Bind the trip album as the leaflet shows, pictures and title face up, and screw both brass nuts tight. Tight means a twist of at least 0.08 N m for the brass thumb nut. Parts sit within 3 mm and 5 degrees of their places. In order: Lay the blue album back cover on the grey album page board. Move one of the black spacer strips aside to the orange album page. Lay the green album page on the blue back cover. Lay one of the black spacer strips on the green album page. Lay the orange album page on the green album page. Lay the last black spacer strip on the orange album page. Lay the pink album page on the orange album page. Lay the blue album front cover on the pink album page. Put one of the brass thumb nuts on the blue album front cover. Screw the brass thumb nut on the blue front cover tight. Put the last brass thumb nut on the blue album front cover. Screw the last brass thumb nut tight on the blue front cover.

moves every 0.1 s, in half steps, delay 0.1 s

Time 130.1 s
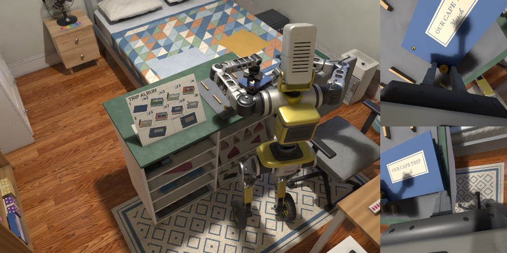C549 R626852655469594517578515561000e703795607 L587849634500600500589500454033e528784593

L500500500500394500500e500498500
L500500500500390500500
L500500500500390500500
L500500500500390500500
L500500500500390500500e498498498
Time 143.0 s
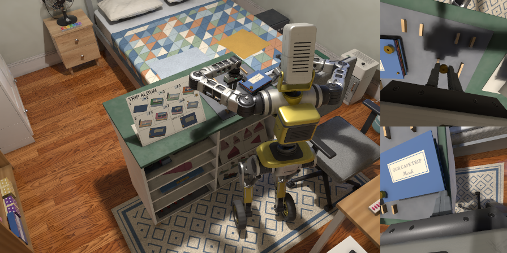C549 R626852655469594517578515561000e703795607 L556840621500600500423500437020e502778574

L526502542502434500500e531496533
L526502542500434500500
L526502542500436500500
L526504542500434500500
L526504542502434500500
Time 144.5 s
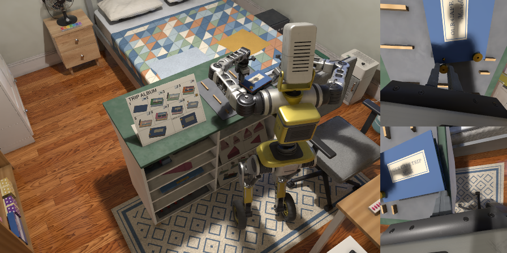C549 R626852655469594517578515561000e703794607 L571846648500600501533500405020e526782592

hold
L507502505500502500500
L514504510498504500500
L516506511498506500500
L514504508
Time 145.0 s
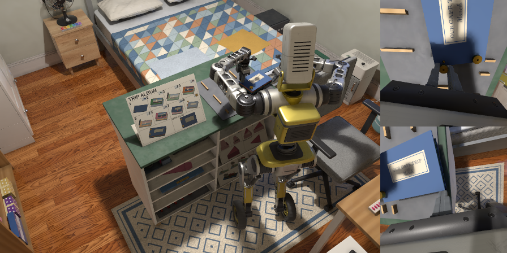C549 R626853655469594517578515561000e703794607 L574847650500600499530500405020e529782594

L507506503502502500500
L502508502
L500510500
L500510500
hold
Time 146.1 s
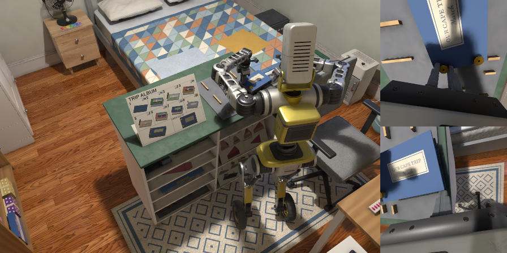C549 R626853655469594517578515561000e703794607 L574849650500600500498500400020e530784594

L500500500500610500500
L500500500500610500500
L500500502500610500500e505498503
L502500502500610500500
L502500502500610500500
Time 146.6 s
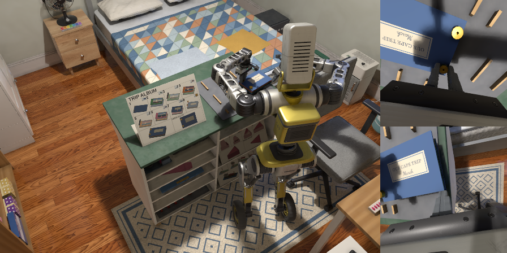C549 R626852655469594517578515561000e703794607 L574849651500600500415500448020e531784594

L502500500500610500500
L502500500500610500500e500498500
L504500499500610500500
L504500499500610500500
L504500499500612500500e500498498
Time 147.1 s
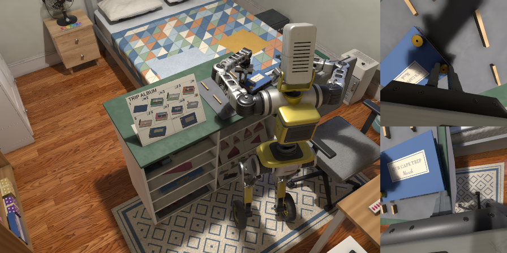C549 R626853655469594517578515561000e703795607 L575849651500600500410500544020e531785594

L502500500500612500500
L502500500500610500500
L502500500500610500500
L502500498500610500500e498496498
L500500498500610500500
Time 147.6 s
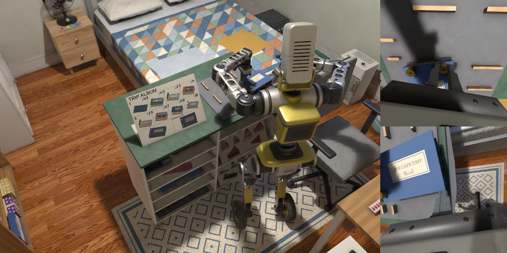C549 R626852655469594517578515561000e703794607 L575849650500600500500500600020e531784594

L500500500500610500500
L500500500500610500500
L500500498500610500500e500496502
L498500498500610500500
L498500498500610500500
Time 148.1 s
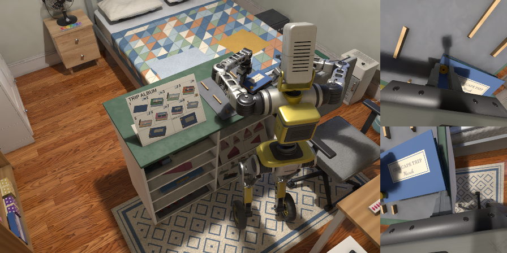C549 R626853655469594517578515561000e703795607 L575849650500600500584500554020e531784594

L498500500500610500500
L498500500500610500500e500494500
L498500500500602500500
L498500500500566500500
hold
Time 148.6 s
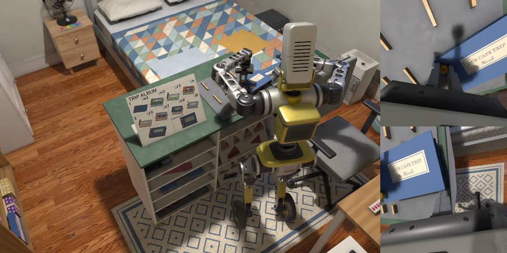C549 R626853655469594517578515561000e703794607 L575849650500600500597500477020e531784594

hold
hold
L498500500500500500515
L498500500500500500513
hold
hold
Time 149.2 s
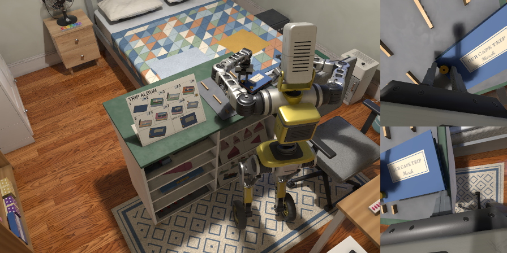C549 R626852655469594517578515561000e703794607 L574849650500600500597500477033e530784594

L502500500500476500500
L502500500500434500500
L502500500500402500500
L500500500500392500500e500496500
L500500500500390500500
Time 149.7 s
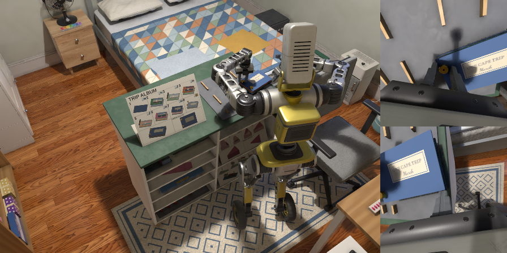C549 R626852655469594517578515561000e703794607 L575849650500600500596500528033e530785594

L500498500500390500500
L500500500500390500500
L500500500500390500500e500496500
L500502500500390500500
L500500500500390500500
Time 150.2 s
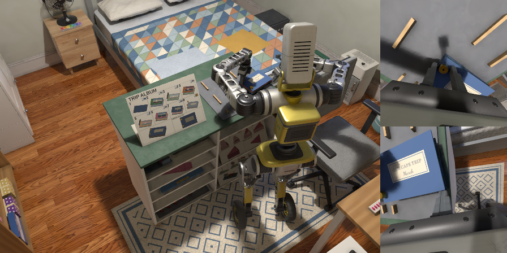C549 R626852655469594517578515561000e703794607 L575849650500600500518500598033e530784594

L500500500500390500500e500498500
L500500500500390500500
L502500500500390500500
L500500500500390500500e502498502
L500500500500390500500
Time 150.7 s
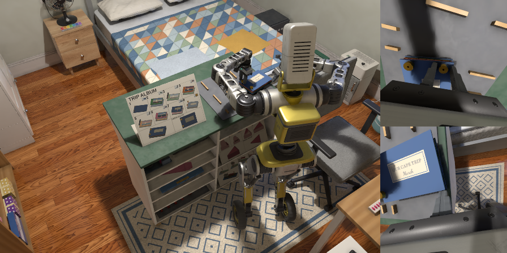C549 R626852655469594517578515561000e703794607 L575849650500600500434500575033e530784594

L500500500500390500500
L500500500500390498500e500498502
L500500500500390500500
L500498500500390500500
L500498500500390500500
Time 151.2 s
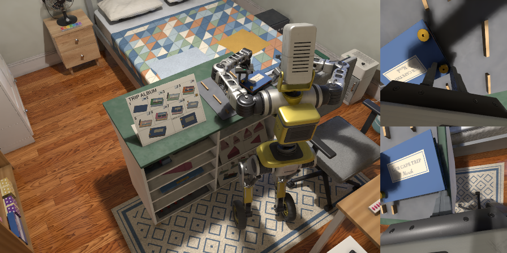C549 R626852655469594517578515561000e703795607 L575849650500600500403500474033e531784594

L498500500500390500500e500498500
L500502500500390500500
L502500500500390500500
L500502500500390500500e500498500
L500500500500390500500
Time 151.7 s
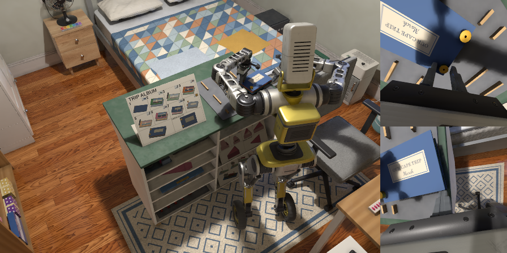C549 R626853655469594517578515561000e703795607 L575850650500600500470500404033e531784594

L500498500500390500500
L500498500500414500500
L498500500500456500500
hold
hold
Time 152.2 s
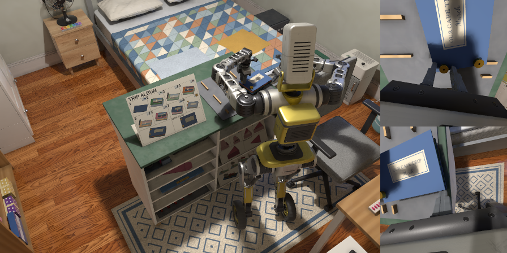C549 R626852655469594517578515561000e703795607 L575849650500600500529500404033e531784594

L502500500500502500481
hold
hold
hold
L500500500500524500500e500494500
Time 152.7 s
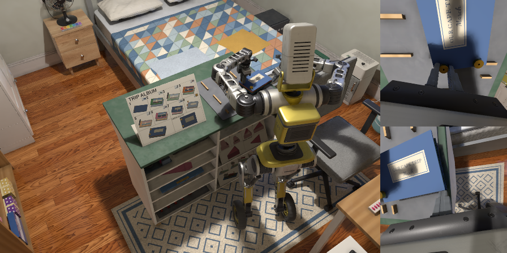C549 R626852655469594517578515561000e703795607 L575849650500600500529500404021e531784594

L500500500500566500500
L500500500500598500504
L500500500500608500500e500500500
L500500500500610500500
L500500500500610500500
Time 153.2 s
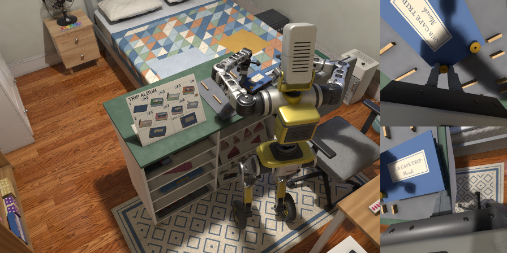C549 R626852655469594517578515561000e703795607 L575849650500600500459500409021e531784594

L500500500500610500500e500498500
L500500500500610500500
L500500500500610500500
L500500500500610498500e498500498
L500500500500610500500
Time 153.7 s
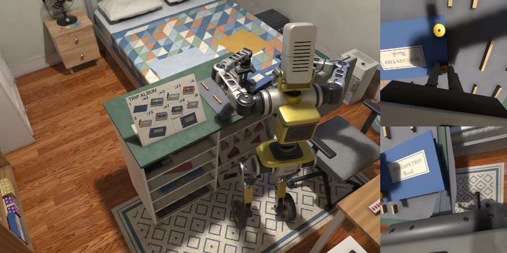C549 R626852655469594517578515561000e703794607 L575849650500600500400500496021e531784594

L500500500500610500500
L500500500500610500500
L500500500500610500500e498496498
L500500500500610500500
L500500500500610500500
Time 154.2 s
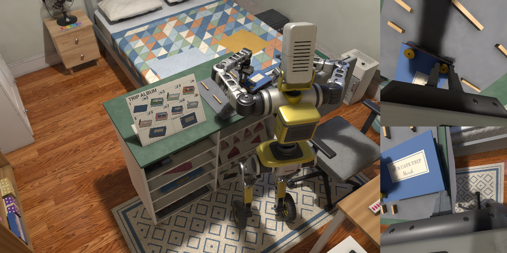C549 R626853655469594517578515561000e703795607 L575849650500600500435500576021e530784594

L500500500500610500500e502498502
L500500500500610500500
L500500500500610500500
L500500500500610500500
L500500500500610500500e500496500
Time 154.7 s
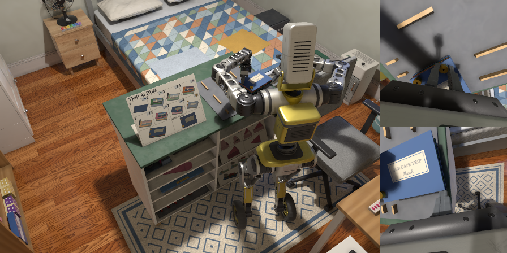C549 R626853655469594517578515561000e703794607 L575849650500600500529500596021e530785594

L500500500500612500500
L500500500500612500500
L500500500500610500500
L500500500500610500500e500496500
L500500500500610500500
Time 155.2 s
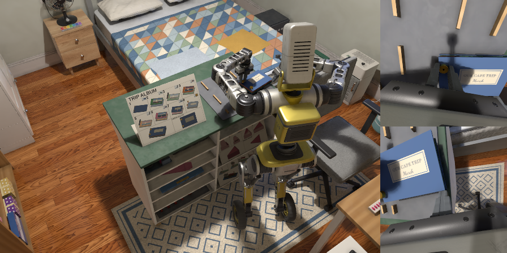C549 R626853655469594517578515561000e703794607 L575849650500600500597500526021e531785594

L500500500500586500500
L500500500500542500500
L500500500500512500500
hold
hold
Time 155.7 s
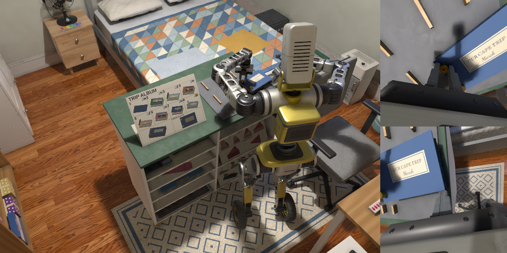C549 R626852655469594517578515561000e703794607 L575849650500600500597500477021e531785594

L500500500500500500514
L500500500500500500512
hold
hold
L500500500500476500500
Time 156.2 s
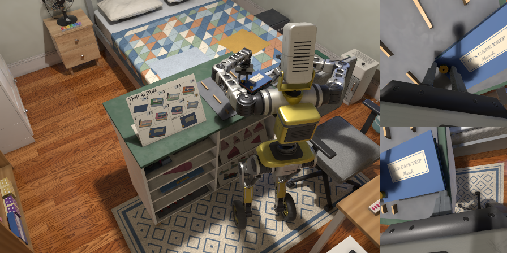C549 R626852655469594517578515561000e703794607 L575849650500600500597500477033e531785594

L500500502500432500500
L500500502500402500500e502496502
L500500502500392500500
L500498502500390500500
L500500500500390500500e500498500
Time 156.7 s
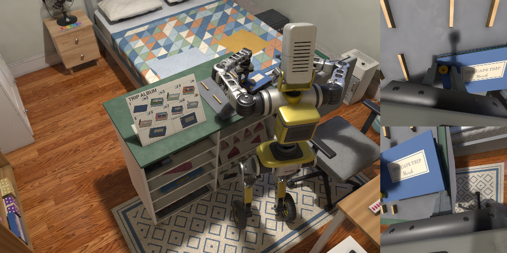C549 R626853655469594517578515561000e703795607 L575849651500600500589500546033e531785594

L500500500500390500500
L500500500500390500500
L500500500500390500500e500496500
L500500500500390500500
L500500500500390500500
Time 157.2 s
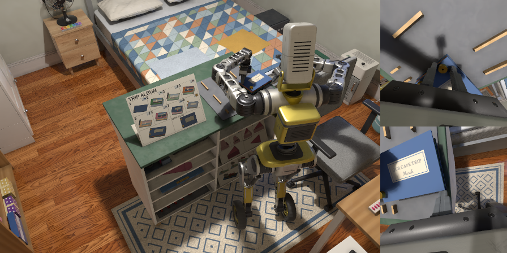C549 R626852655469594517578515561000e703794607 L575849651500600500508500600033e531784594

L500502500500390500500
L500500500500390500500e500498500
L500500500500390500500
L500498500500390500500
L500500500500390500500e502498502
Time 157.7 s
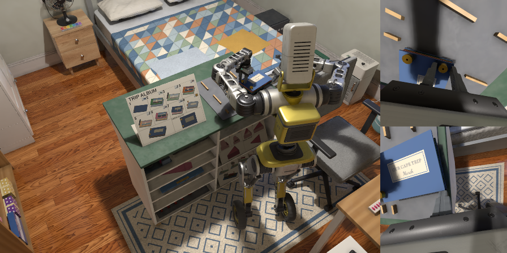C549 R626853655469594517578515561000e703795607 L575849651500600500414500552033e531785594

L500500500500390498500
L500500500500390498500
L500500498500390500500e498498498
L500500500500390500500
L500500500500390500500
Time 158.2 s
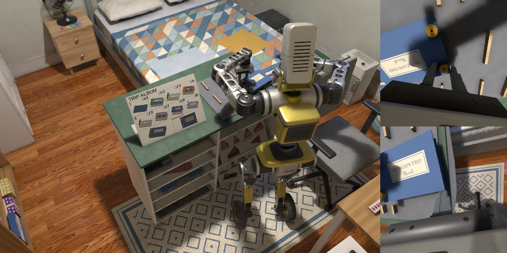C549 R626852655469594517578515561000e703794607 L575849651500600500406500465033e531784594

L500502500500390500500e502498502
L500500500500390500500
L500498500500390500500
L500500500500390500500e500498500
L500500500500390500500
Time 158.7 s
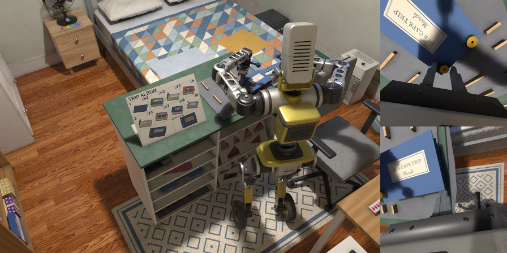C549 R626853655469594517578515561000e703794607 L575849651500600500480500402033e531784594

L500500500500414500500
L500500500500456500500
hold
hold
L500500500500500500481
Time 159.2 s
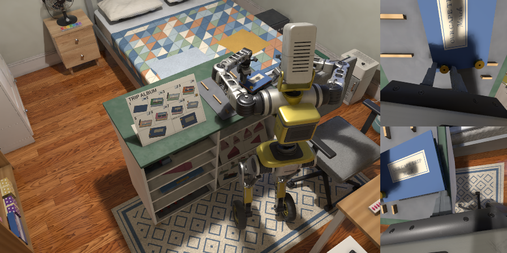C549 R626852655469594517578515561000e703794607 L575849651500600500529500404033e531784594

hold
hold
hold
L500500500500526500500
L500500500500568500500e500496500
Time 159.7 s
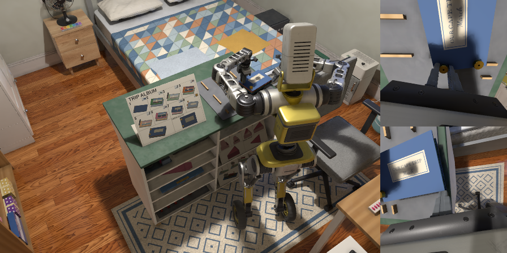C549 R626852655469594517578515561000e703794607 L575849651500600500528500404021e531784594

L500500500500598500504
L500500500500608500500
L500500500500610500500e500500500
L500500500500610500500
L500500500500610500500
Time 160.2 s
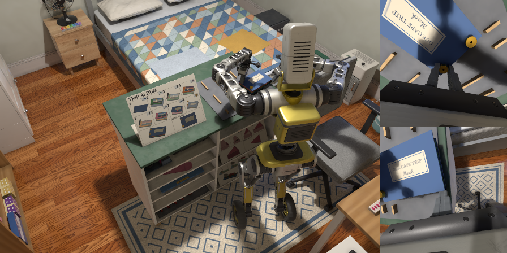C549 R626852655469594517578515561000e703794607 L575849651500600500434500425021e531784594

L500500500500610500500e498498498
L500500500500610500500
L500500500500610500500
L500500500500610500500
L500500500500610500500e500496500
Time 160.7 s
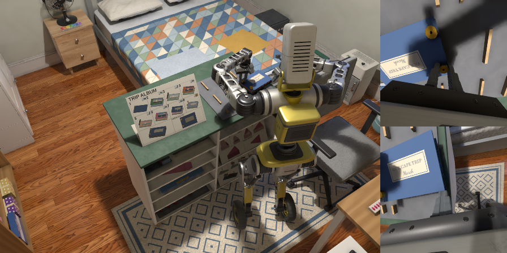C549 R626853655469594517578515561000e703794607 L575849651500600500400500506021e531785594

L500500500500610500500
L500500500500610500500
L502500500500610500500
L502500500500610500500e500496500
L502500500500610500500
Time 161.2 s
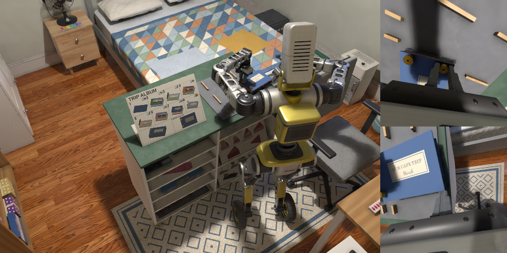C549 R626853655469594517578515561000e703794607 L575849651500600500451500587021e531784594

L502500500500612500500
L500500500500612500500
L500500500500610500500e500498500
L500500500500610500500
L500498500500610500500
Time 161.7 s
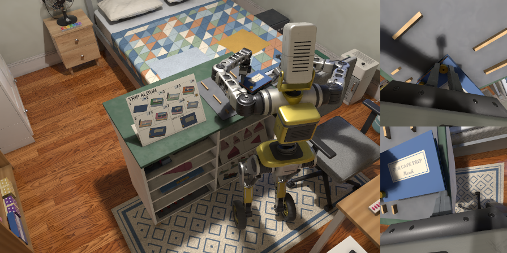C549 R626853655469594517578515561000e703794607 L575850651500600500557500582021e531785594

L500498500500610500500
L500500500500610500500e502496502
L500500500500610500500
L500498500500610500500
L500498500500586500500
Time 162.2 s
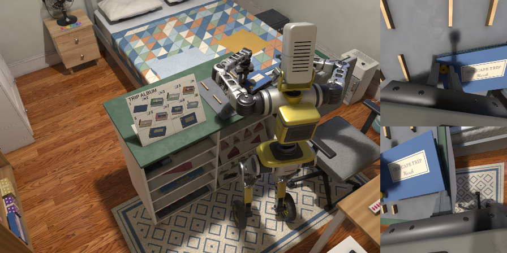C549 R626852655469594517578515561000e703794607 L575849651500600499600500496021e531785594

L500500500500544500500
hold
hold
L500498500500498500515
L500498500500498500512
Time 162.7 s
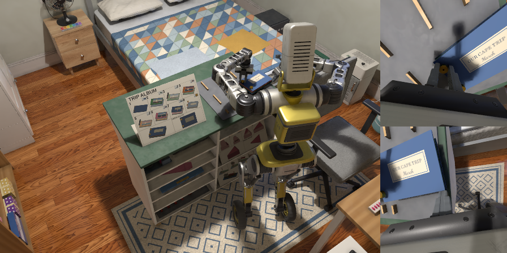C549 R626852655469594517578515561000e703794607 L575850651500600499597500477023e531785594

hold
hold
L498500500500494500500
L498500500500456500500e498494498
L500502500500414500500
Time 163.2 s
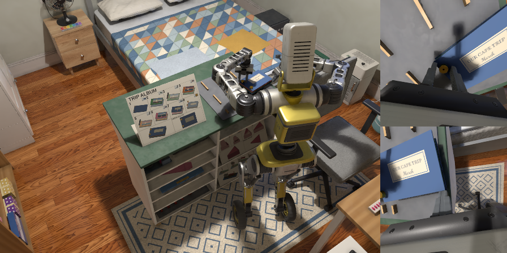C549 R626852655469594517578515561000e703794607 L575849651500600499598500482033e531785594

L502500500500394500500
L502500500500392500500e500498500
L500500500500390500500
L500500500500390500500
L500500500500390500500e498498498
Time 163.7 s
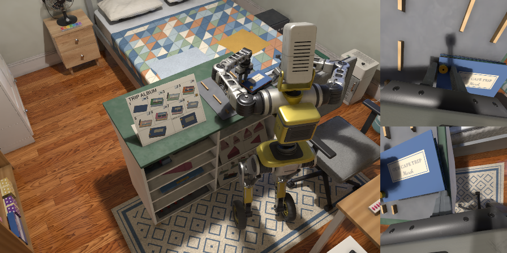C549 R626853655469594517578515561000e703794607 L575849651500600500571500571033e531785594

L500500500500390500500
L500500500498390500500
L500500500498390500500e502498500
L500500500500390500500
L500500500500390500500
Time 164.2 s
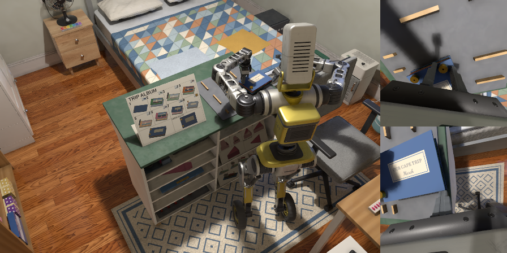C549 R626852655469594517578515561000e703794607 L575849651500600500468500595033e531784594

L500502500500390500500e500498500
L500500500500390500500
L500498500500390500500
L500500500500390500500
L500500500500390500500e500496500
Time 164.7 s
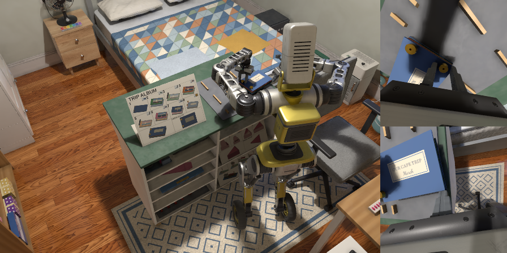C549 R626853655469594517578515561000e703794607 L575849651500600500406500533033e531785594

L500500500500390500500
L500500500500390500500
L500500500500390500500e502498502
L500500500500390500500
L500500500500390500500
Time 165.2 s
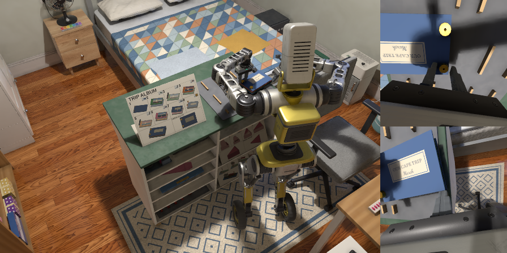C549 R626852655469594517578515561000e703794607 L575849651500600500421500438033e531784594

L500502498500390498500e498498500
L500500500500390498500
L500498500500390500500
L500498500500398500500
L500500500500434500500
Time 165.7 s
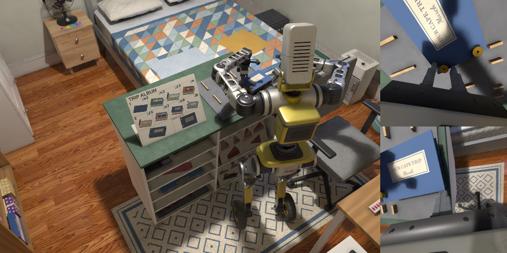C549 R626852655469594517578515561000e703795607 L575849651500600500510500400033e531784594

hold
hold
L500500500500500500481
hold
hold
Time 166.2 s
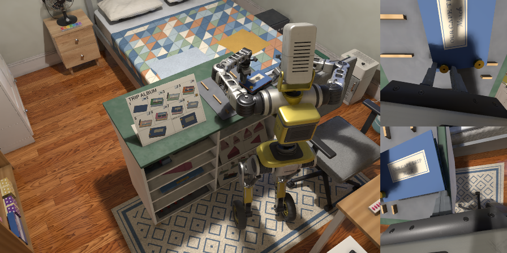C549 R626852655469594517578515561000e703795607 L575849651500600500529500404020e531784594

hold
L500500500500508500500
L500500500500546500500e502494502
L500500500500586500500
L500500500500606500500
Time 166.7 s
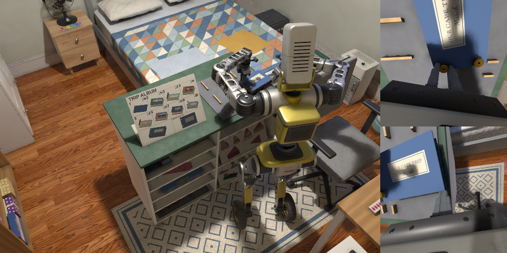C549 R626852655469594517578515561000e703794607 L575849651500600500507500400020e531784594

L500500500500608500500
L500500500500610500500e500496500
L500500500500610500500
L500500500500610500500
L500500500500610500500
